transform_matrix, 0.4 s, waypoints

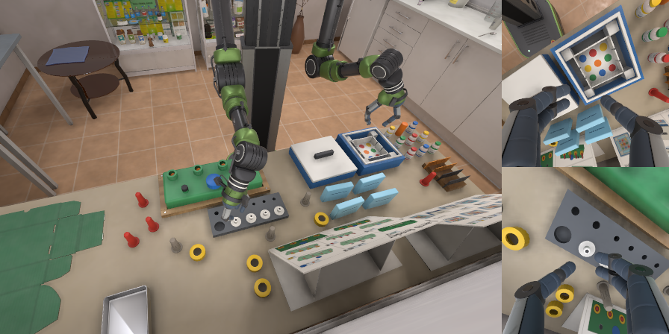R 698 -198 101, 0 0 -100, -75 66 0, 28, tips 0 -23 145, 12 22 147, -12 22 146. L 397 390 217, 0 0 -100, 37 93 0, 44, tips 0 31 145, 12 -30 147, -12 -30 147. Base. Camera 1077 -209 814, -62 9 -78, 9 99 4
right matrix: -0.660 -0.751 -0.001 0.698 -0.751 0.660 -0.003 -0.198 0.003 -0.001 -1.000 0.101; gripper: 0.028; thumb: 0.000 -0.023 0.145; index: 0.012 0.022 0.147; middle: -0.012 0.022 0.146
left matrix: -0.928 0.373 -0.002 0.397 0.373 0.928 0.000 0.390 0.002 -0.001 -1.000 0.217; gripper: 0.044; thumb: 0.000 0.031 0.145; index: 0.012 -0.030 0.147; middle: -0.012 -0.030 0.147
base: 0.000 0.000 0.000

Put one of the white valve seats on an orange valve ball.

right matrix: -0.660 -0.751 0.000 0.697 -0.751 0.660 -0.003 -0.197 0.002 -0.002 -1.000 0.047
left matrix: -0.928 0.373 -0.003 0.397 0.373 0.928 0.001 0.390 0.003 -0.001 -1.000 0.217; index: 0.012 -0.031 0.147; middle: -0.012 -0.031 0.147
